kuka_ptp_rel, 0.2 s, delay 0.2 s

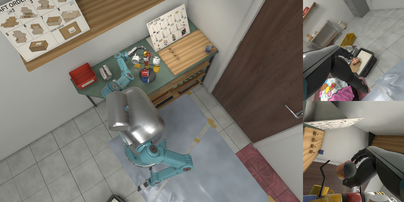R joints -34 20 90 54 -57 -102 39, -382 -539 993, -60 78 -17, -75 -48 45, 64, tips 15 7 124, 24 86 125, 6 86 125. L joints -46 33 1 108 6 -21 27, 189 360 734, 0 0 -100, -100 0 0, 96, tips 15 12 123, 21 -106 124, 4 -106 125. Torso joints 390. Base. Camera 88 411 2586, -17 -32 -93, -84 54 -3

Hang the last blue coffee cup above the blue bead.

R: PTP_REL {A1 0.48, A2 2.99, A3 -0.77, A4 -2.42, A5 -0.37, A6 -0.67, A7 -0.54}
R: GRIP(70.2)
